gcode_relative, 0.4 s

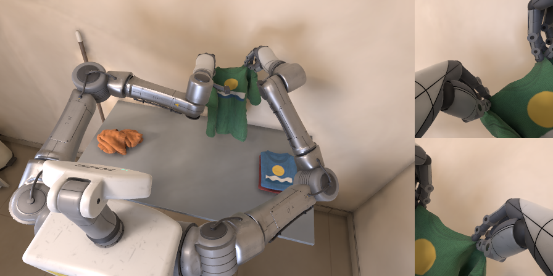R 779 -236 502, 50 38 -78, 68 40 62, 0, tips 19 50 132, 32 58 135, 7 60 136, -11 52 132. L 724 -88 487, 61 5 -79, -78 -14 -61, 0, tips 19 -54 131, 26 -65 137, 6 -58 135, -11 -54 131. Base. Camera -73 -248 1104, 60 13 -79, 22 -98 1

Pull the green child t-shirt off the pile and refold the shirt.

T1 G91 G1 X5.5 Y33.8 Z-5.1 A-0.3 B0.0 C-5.3 S0.0
T2 G91 G1 X20.5 Y34.1 Z-4.7 A-0.3 B-0.1 C-5.4 S0.0
